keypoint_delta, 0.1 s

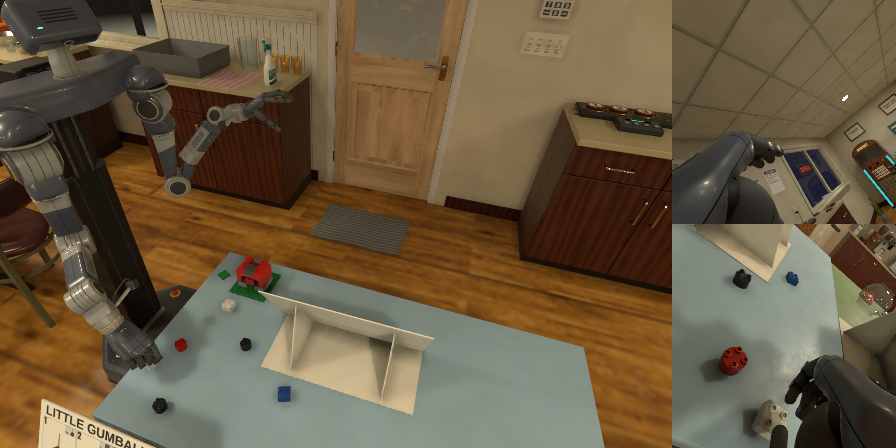R -485 927 580, 0 100 0, 89 0 -45, 13, tips 18 27 106, 17 67 107, 6 43 74, -10 40 66, -21 39 60. L -171 507 1265, 92 37 -7, -37 93 3, 96, tips 15 12 123, 21 -106 124, 4 -106 125, -13 -107 122, -28 -104 102. Base. Camera 955, 2 61 79, 100 -3 0

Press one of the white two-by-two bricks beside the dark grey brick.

R500506500504501499496501502t500501500i500500500m500500499r500500500l501500499 L500500500 B500500500
